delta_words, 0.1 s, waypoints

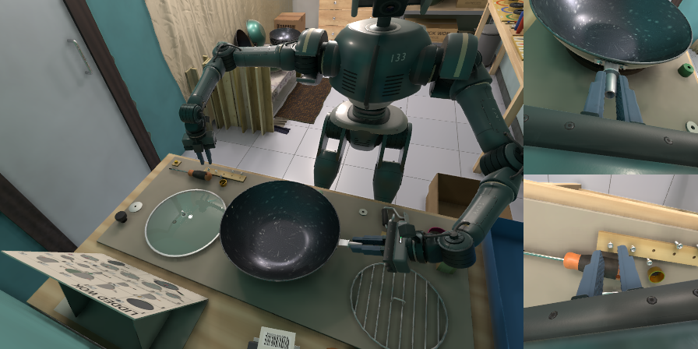R -282 683 802, 0 100 0, 100 0 1, 19. L 179 644 385, -83 42 36, 39 0 92, 14. Base. Camera 748, -7 69 72, 100 10 0

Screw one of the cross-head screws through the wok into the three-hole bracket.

R down 9 near 1 ccw 1 L right 1 down 1 cw 1 close 14 B500501500
